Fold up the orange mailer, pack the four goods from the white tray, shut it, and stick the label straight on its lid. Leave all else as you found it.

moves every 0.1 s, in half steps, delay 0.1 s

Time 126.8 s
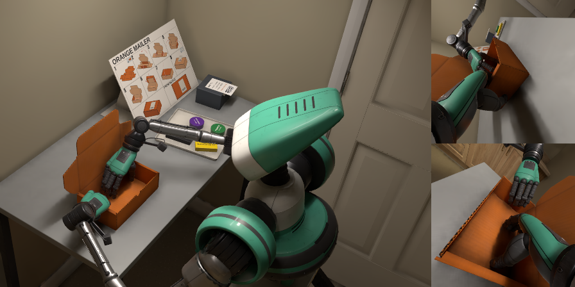C540 R466839586498600500449499414084t515495624i520595625m503594625r488597622l473595607e558800611 L447837549468586540445517418004t515454622i521436624m504435623r488434621l473419610e497818449

L494534513510502515500
L494538513
hold
hold
hold
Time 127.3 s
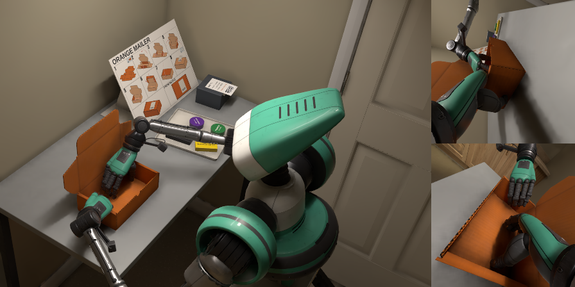C540 R466839586498600500449499414084t514496624i520595625m502594625r488597622l473595607e558800611 L447837549460581543444516418004t515455621i521437623m505436624r488435621l473418610e500820447

L494538513t504477489i499510498m500505499l500499500
L496540515t503482492i500507499m500503499
L495542517t502485494i500506499r500502500
L497544518t502487495i500504499m500501500r500501500l500498500
Lt503488496i500503499
Lt503489496i500502500r500501500
Lt503489496i500501500l500499500
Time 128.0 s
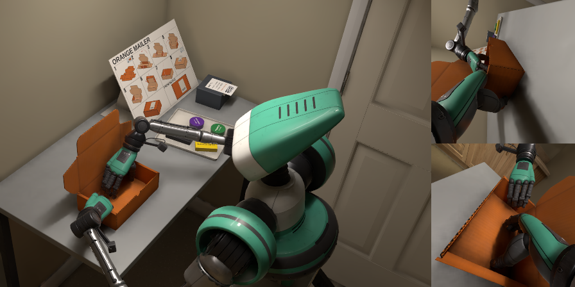C540 R466839586498600500449499414084t514495624i520595625m502594625r488597622l473595607e558800611 L447838550460581544444517419006t514458623i521438623m504437624r488436621l473416610e500820447

Lt503489496m500499500l500499500
Lt503490497r500501500l500499500
Li500499500l500499500
Ll500499500
hold
L494536513t502492497
L495524511t501497499
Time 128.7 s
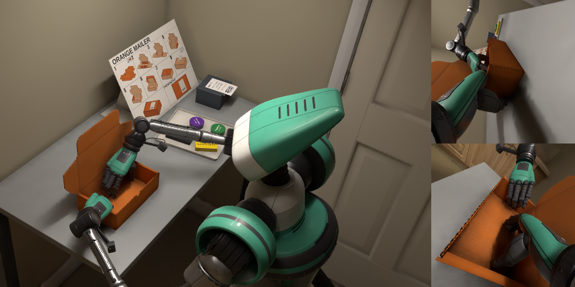C540 R466839586498600500449499414084t514496624i520595625m502594625r488597622l473595607e558800611 L448838550462581544444518419009t514460623i521437624m504436624r488437621l473414610e500820448

L495512509t500501500r500499500
L496498507t500501500i500499500m500498500r500498500l500499500
L496488505t500501500i500498500m500497500r500497500
L497488503t500501500i500497500m500497500r500497500l500498500
Lt500507500i500493501m500494501r500494500l500495498
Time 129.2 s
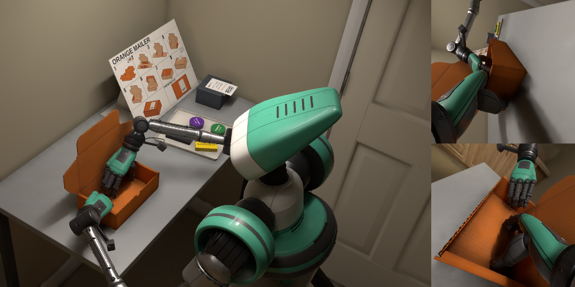C540 R466839586498600500449499414084t516496624i521595625m503594624r488597622l473595607e558800611 L447836550461580545443517420015t514464624i521435624m504433624r488434621l472412610e499820447

Lt501519500i500487501m500488501r500489500l500490496
L497504503t501524500i500482501m500483501r500488501l500490496
Li500485501r500487500l500491496
Lt500510500i500492500m500494500l499493497
Li500499500m499500500
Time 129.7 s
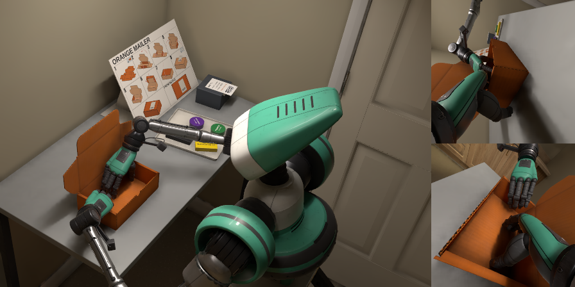C540 R466839586498600500449499414084t516496624i521595625m503594624r488597622l473595607e558800611 L447836550461580545443517420057t515488624i521415625m504416625r488418622l473402606e499820447

Ri500497500m501499501r500491500l500495502 Li500502500m500501500l499498499
Rt500512502i500492501m501497501 L499488502493498496500l500501500
Rt500526501i499485500m501493500 L501466504482494489500l500502501
R505508505t501540498i499479500m501490500 L501454504476494481500l500501501
R505474505t501542498i499478500m501489500 L498452506475496477500l500501500
